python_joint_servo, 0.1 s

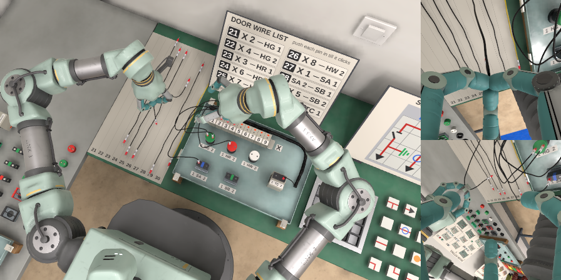R joints 95 23 -68 94 -104 98 13, 490 33 344, -1 55 -83, -85 -44 -28, 77, tips 0 -47 147, 40 23 147, -40 23 146. L joints 93 46 -84 104 -120 114 -56, 487 218 211, -1 -10 -99, 22 -97 10, 0, tips 0 5 133, 6 -6 134, -9 -6 131. Torso joints 386. Base. Camera 191 -98 1196, 24 11 -96, 41 -91 0
right.servo_j([1.654, 0.397, -1.183, 1.641, -1.811, 1.706, 0.235])
right.gripper.move(0.077)
right.move_thumb(0.000, -0.047, 0.147)
right.move_index(0.040, 0.023, 0.147)
right.move_middle(-0.040, 0.023, 0.146)
left.servo_j([1.628, 0.808, -1.459, 1.822, -2.093, 1.988, -0.982])
left.gripper.move(0.000)
left.move_thumb(0.000, 0.005, 0.133)
left.move_index(0.006, -0.006, 0.134)
left.move_middle(-0.009, -0.006, 0.131)
torso.move(0.386)
base.move(0.000, 0.000, 0.000)

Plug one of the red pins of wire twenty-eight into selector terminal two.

left.servo_j([1.684, 0.839, -1.358, 1.739, -1.942, 2.020, -1.034])
left.move_thumb(0.000, 0.000, 0.130)
left.move_index(0.000, 0.000, 0.129)
left.move_middle(-0.007, -0.005, 0.130)
